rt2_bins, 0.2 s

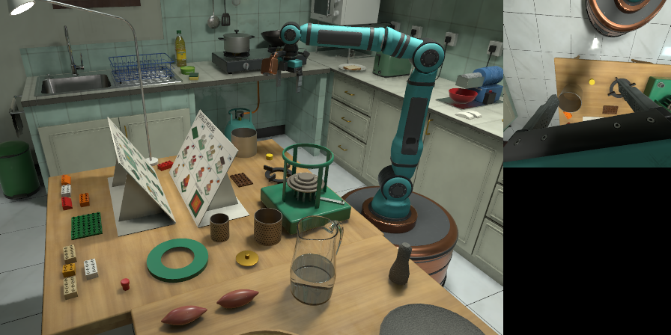R 411 -393 318, 0 0 -100, 0 100 0, 110. Base. Camera 1623 792 811, -57 -67 -47, -76 65 1

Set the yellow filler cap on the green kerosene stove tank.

0 128 128 128 128 128 128 93 128 128 128
